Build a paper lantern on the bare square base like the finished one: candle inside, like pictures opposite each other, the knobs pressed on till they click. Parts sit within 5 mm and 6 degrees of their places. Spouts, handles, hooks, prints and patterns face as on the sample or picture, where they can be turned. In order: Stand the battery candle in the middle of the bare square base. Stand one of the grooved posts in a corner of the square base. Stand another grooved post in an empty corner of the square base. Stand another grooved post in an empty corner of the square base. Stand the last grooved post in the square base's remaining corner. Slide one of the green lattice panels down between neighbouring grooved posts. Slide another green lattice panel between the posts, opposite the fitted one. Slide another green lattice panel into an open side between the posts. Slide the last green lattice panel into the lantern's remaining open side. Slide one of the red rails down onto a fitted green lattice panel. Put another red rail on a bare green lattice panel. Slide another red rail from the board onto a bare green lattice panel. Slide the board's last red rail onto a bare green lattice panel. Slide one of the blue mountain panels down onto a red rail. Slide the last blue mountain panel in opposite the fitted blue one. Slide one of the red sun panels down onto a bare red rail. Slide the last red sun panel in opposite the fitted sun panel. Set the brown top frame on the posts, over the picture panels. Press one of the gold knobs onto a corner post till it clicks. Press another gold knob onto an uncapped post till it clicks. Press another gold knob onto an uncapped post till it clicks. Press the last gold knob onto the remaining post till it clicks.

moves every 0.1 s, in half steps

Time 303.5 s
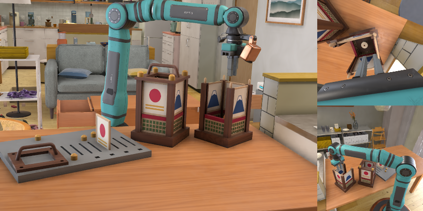C514 R576565653500600500572500570018

R386462430500506500500
R381468427500506500500
R381470425500506500500
R379470424498506500500
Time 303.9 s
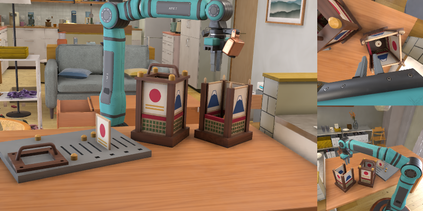C514 R557560641501600500574499567018

R379472424498506502500
R379474424498506502500
R379476426500506502500
R377480426
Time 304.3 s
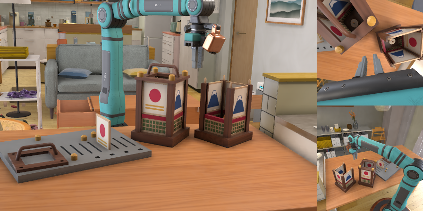C514 R537556628501600500577500564018

R374484428500506502500
R374490430
R372498431500506502500
R371506435500506500500
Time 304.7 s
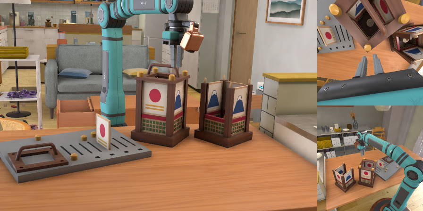C514 R516554616500600500578499562018

R370516439500506500500
R372526444498506502500
R373538448498506502500
R374548452498506502500
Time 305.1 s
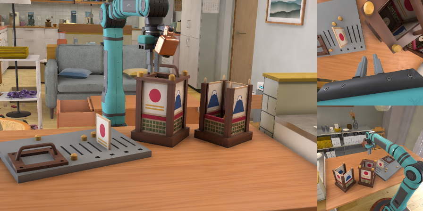C514 R495559607501600500581499559018

R375560460500506502500
R380572467500506502500
R383580474
R386586476498504502500
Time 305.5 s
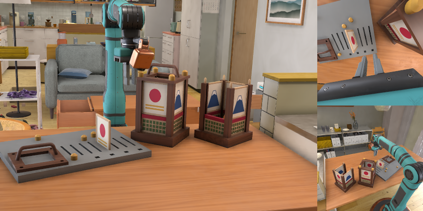C514 R475571601501600500582499557018

R386586478498504502500
R390588479498504502500
R406588482500504502500
R427586486
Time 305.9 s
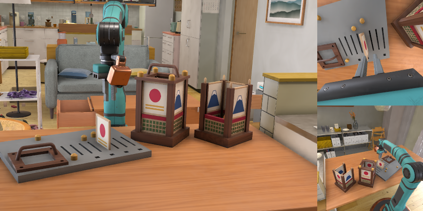C514 R458585598501600500584499555018

R453576492500502502500
R474562496
R490538500
hold
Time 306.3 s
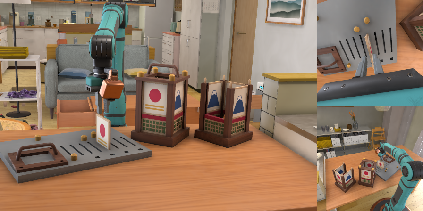C514 R453595597500600500584500554018

hold
hold
R500498502
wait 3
R502498502
R503498505
hold
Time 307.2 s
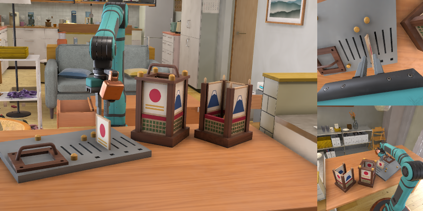C514 R453596597500600500584500554018

hold
hold
R500516502
R500532502502502500500
R500544502
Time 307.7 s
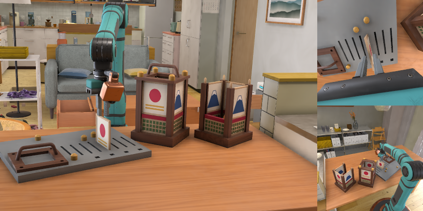C514 R453598597500600500584500554018

R500544502
R500530502
R500514502
hold
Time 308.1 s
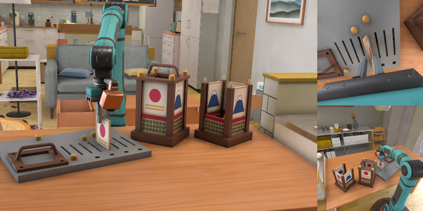C514 R453604597500600501585500553018

hold
hold
R500498502500500500493
hold
hold
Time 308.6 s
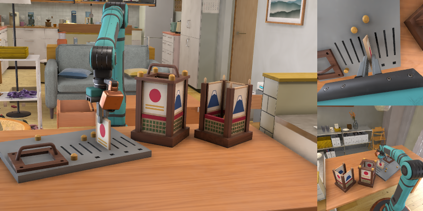C514 R453604597500600501585500553011

R502498502500500500496
hold
R500498502500500500497
R500498502
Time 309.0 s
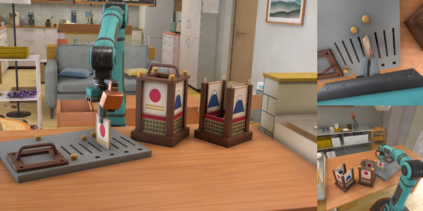C514 R453604597500600501585500553005

hold
R500498502500500500504
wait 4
R502474502
R504450501
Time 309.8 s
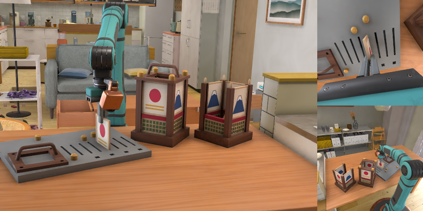C514 R453604597500600501585499553005

R521422497498498500500
R542408491
R576414483500496500500
R601426477500496500500
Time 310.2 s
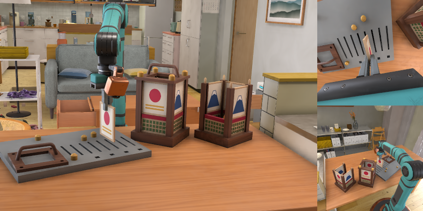C514 R459590595500600500584500554005

R618438472500494500500
R623442470
R625444471500494498500
R625444471500494498500
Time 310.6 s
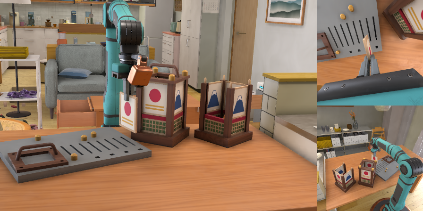C514 R479580590499600500582500557005

R624444475500494498500
R625442481498494498500
R625440493498494498500
R625438503498494500500
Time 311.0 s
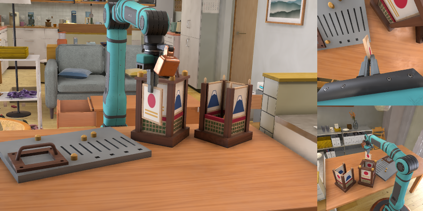C514 R500571586500600500580500560005

R623436517500494500500
R619436530500494500500
R612436546500494498500
R608436559500494498500
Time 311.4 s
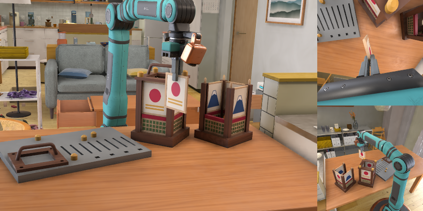C514 R520561590499600500578501563005

R601436572500494498500
R596438581500494498500
R586440592500494498500
R578442599
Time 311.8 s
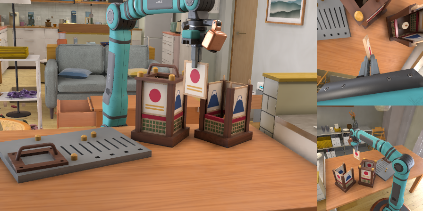C514 R537551602500600499576501565005

R574444604502494500500
R573444606
R571446606502494500500
R571446606500494498500
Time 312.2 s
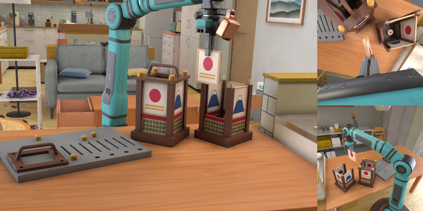C514 R550541619499600500574501568005

R566460601
R558476589500496498500
R540504564
R522524536
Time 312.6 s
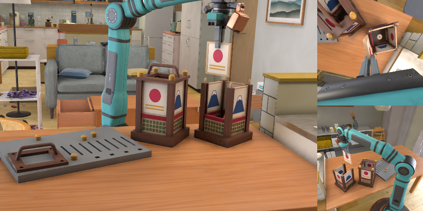C514 R560537634500600499572501569005

R507526515
hold
hold
hold
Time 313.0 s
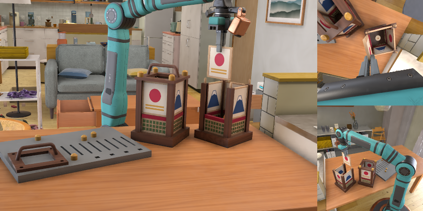C514 R562541636500600500572500570005

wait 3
R496496501
hold
hold
R496500499500498500500
R496504499502498502500
R496508499
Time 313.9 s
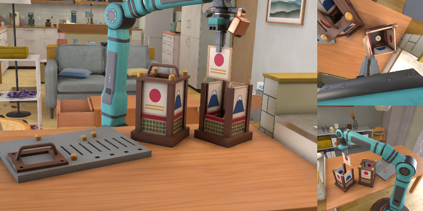C514 R561541636500600500571500570005

R496510499
R496512501
R498512502
R498512502
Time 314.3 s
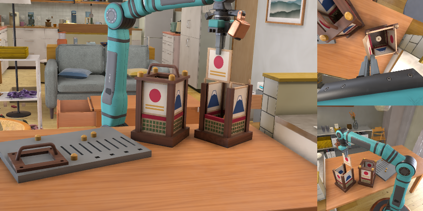C514 R561543636499600501571500570005

R498512502
R498512502
R498510502
R498510502
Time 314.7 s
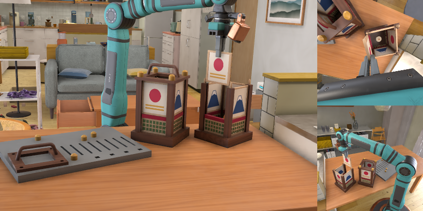C514 R561546636499600501571500570005

R498510502
R498512502
R498512502
R498510502
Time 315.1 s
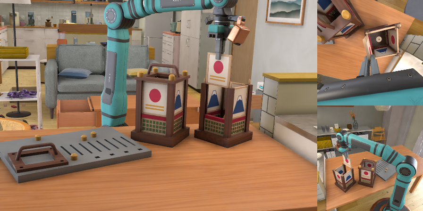C514 R561548636499600501571500570005

hold
hold
hold
R496518499
R498538500
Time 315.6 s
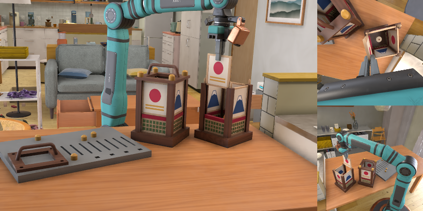C514 R561549636499600501571500570005

R498560500
R498572502
R498578502
R498582502
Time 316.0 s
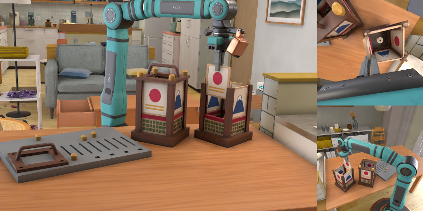C514 R561561636499600501571500570005

R500580500500500498500
R500578500
R498564500
R498550502
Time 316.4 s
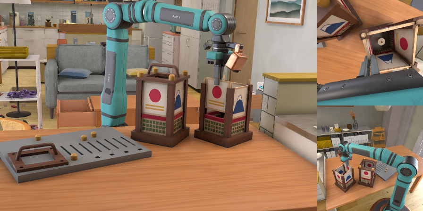C514 R561574636500600501571500570005

R498534502
R498524502
hold
hold
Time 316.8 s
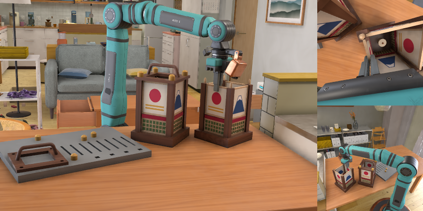C514 R561579636500600501571500570005

hold
hold
R498498502498500500513
hold
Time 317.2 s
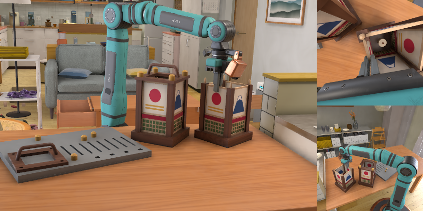C514 R561580636500600501571500570005

hold
hold
hold
hold
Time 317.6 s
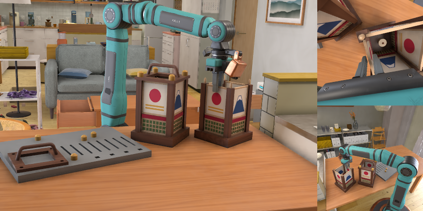C514 R561580636500600500571500570018

hold
R498474500
R496452497500498500500
R481432481500494500500
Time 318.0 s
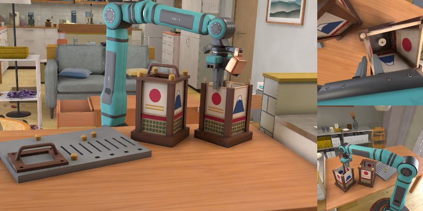C514 R561575635500600500571500571018

R460430461500488500500
R436456434500482500500
R417488415500476500500
R407514405500472500500
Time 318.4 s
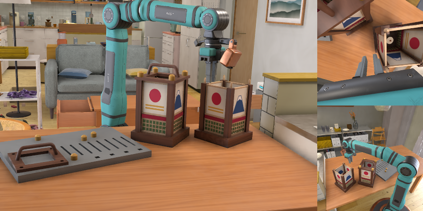C514 R551569624500600500563500578018

R401522402500470500512
R396524407498470500500
R392526410498470500500
R386526420498470500500
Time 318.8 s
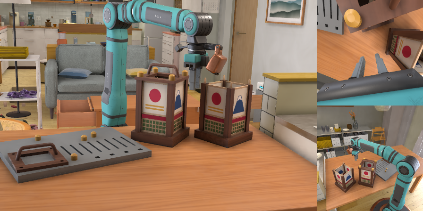C514 R534574609501600500548499588030

R381524425498470500500
R378524432498470502500
R374524440500470502500
R371526445500470502500
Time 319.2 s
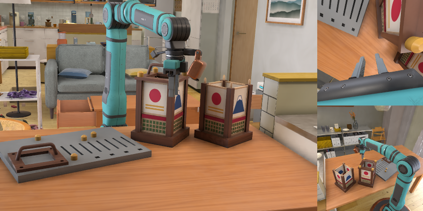C514 R514578597501600500532499595030

R369526449500470502500
R368526451498472502500
R368526451498472502500
R368524451500472500500
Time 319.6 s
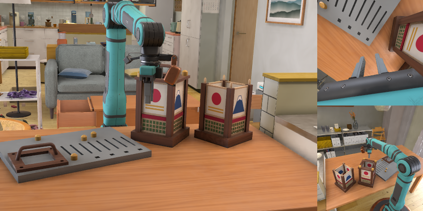C514 R492583589501600500516500599030

R368524451500470500500
R368524451500470502500
R370524451498470502500
R370526451498470502500
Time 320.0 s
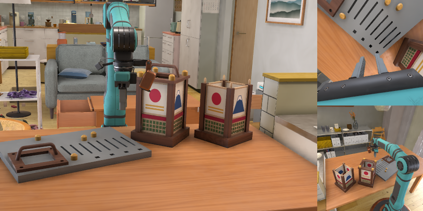C514 R470587580501600500499500600030

R370526451500470502500
R368526451500472502500
R368524451500472502500
R368524451500472502500
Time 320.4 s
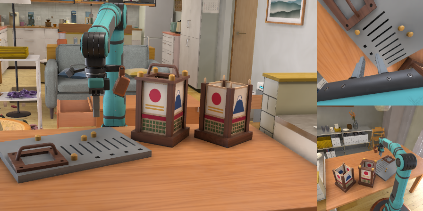C514 R448591572501600501482500598030

R370524451500470502500
R370524451500470502500
R370524451498470502500
R370526451498470502500
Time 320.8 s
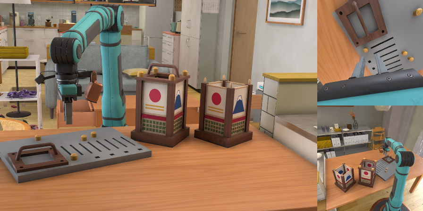C514 R426596564501600500466500594030

R374526452500472502500
R387534458500474502500
R406542466500480502500
R439548479500486502500
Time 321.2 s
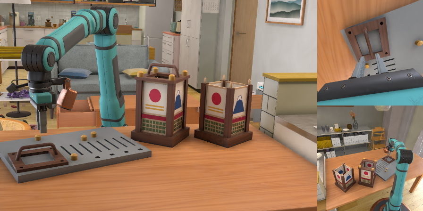C514 R408602557501600501453500588030

R466548488
R489532496
hold
hold
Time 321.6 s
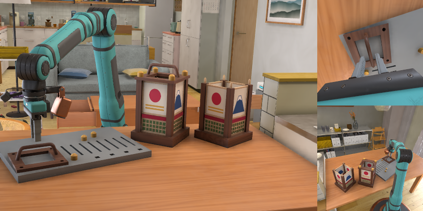C514 R405608555500600501451500587030

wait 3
R502498502
R504498503
hold
hold
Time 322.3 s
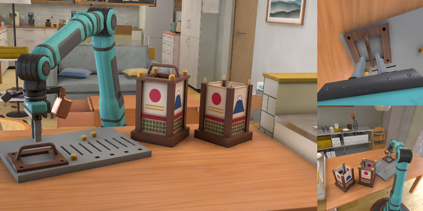C514 R405608556500600501451500587030

hold
R501514504498500500500
R499532504
R499544504
R500544502
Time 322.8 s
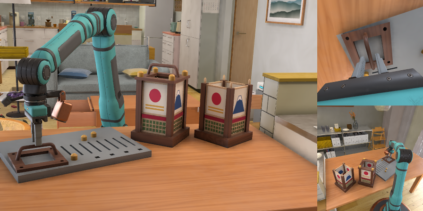C514 R405612556500600500451500587030

R502530502
hold
hold
hold
